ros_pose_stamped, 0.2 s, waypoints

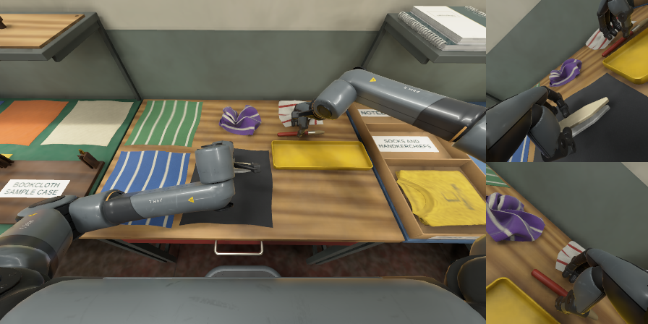R 613 -202 819, 0 0 -100, 100 7 0, 36, tips 17 20 124, 26 73 125, 6 73 125, -15 74 121. L 455 48 808, 6 1 -100, -100 -6 -6, 8, tips 17 -29 107, 25 -61 109, 6 -45 64, -14 -42 57. Base. Head 0 55. Camera 122 0 1302, 57 0 -82, 0 -100 0
right_pose: {position: {x: 0.6132, y: -0.2025, z: 0.8188}, orientation: {x: 0.681, y: 0.732, z: 0.001, w: 0.000}}
right_gripper: {position: 0.0363}
right_thumb: {thumb_x: 0.0167, thumb_y: 0.0203, thumb_z: 0.1237}
right_index: {index_x: 0.0259, index_y: 0.0730, index_z: 0.1245}
right_middle: {middle_x: 0.0056, middle_y: 0.0731, middle_z: 0.1245}
right_ring: {ring_x: -0.0150, ring_y: 0.0738, ring_z: 0.1212}
left_pose: {position: {x: 0.4549, y: 0.0479, z: 0.8075}, orientation: {x: -0.729, y: 0.684, z: -0.020, w: 0.022}}
left_gripper: {position: 0.0076}
left_thumb: {thumb_x: 0.0169, thumb_y: -0.0287, thumb_z: 0.1074}
left_index: {index_x: 0.0252, index_y: -0.0608, index_z: 0.1088}
left_middle: {middle_x: 0.0056, middle_y: -0.0449, middle_z: 0.0642}
left_ring: {ring_x: -0.0135, ring_y: -0.0424, ring_z: 0.0569}
base: {forward: 0.0000, left: 0.0000, turn_left: 0.000}
head: {pan: -0.001, tilt: 0.959}

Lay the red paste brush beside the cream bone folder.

right_pose: {position: {x: 0.6134, y: -0.2025, z: 0.8105}, orientation: {x: 0.681, y: 0.732, z: 0.001, w: 0.000}}
right_gripper: {position: 0.0361}
right_thumb: {thumb_x: 0.0168, thumb_y: 0.0201, thumb_z: 0.1237}
right_index: {index_x: 0.0260, index_y: 0.0724, index_z: 0.1245}
right_middle: {middle_x: 0.0056, middle_y: 0.0728, middle_z: 0.1245}
right_ring: {ring_x: -0.0153, ring_y: 0.0736, ring_z: 0.1211}
left_pose: {position: {x: 0.4538, y: 0.0479, z: 0.8001}, orientation: {x: -0.729, y: 0.684, z: -0.020, w: 0.022}}
left_gripper: {position: 0.0000}
left_thumb: {thumb_x: 0.0183, thumb_y: -0.0346, thumb_z: 0.1053}
left_index: {index_x: 0.0253, index_y: -0.0558, index_z: 0.1066}
left_middle: {middle_x: 0.0056, middle_y: -0.0450, middle_z: 0.0641}
left_ring: {ring_x: -0.0134, ring_y: -0.0424, ring_z: 0.0572}
